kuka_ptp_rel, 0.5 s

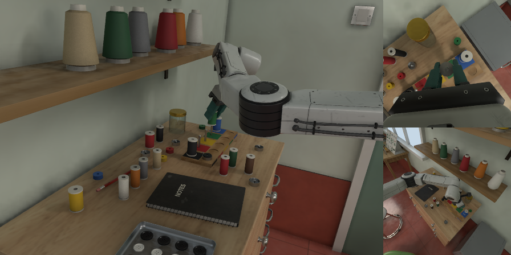R joints 25 83 77 82 -61 -78 140, 592 -599 940, 22 -45 -87, -90 -43 0, 29. Torso joints 336. Base. Camera 975 344 1281, -29 -88 -36, -96 29 7

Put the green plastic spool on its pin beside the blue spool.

PTP_REL {A1 -0.23, A2 -3.20, A3 1.93, A4 -0.09, A5 2.87, A6 2.48, A7 -0.35}
GRIP(25.2)
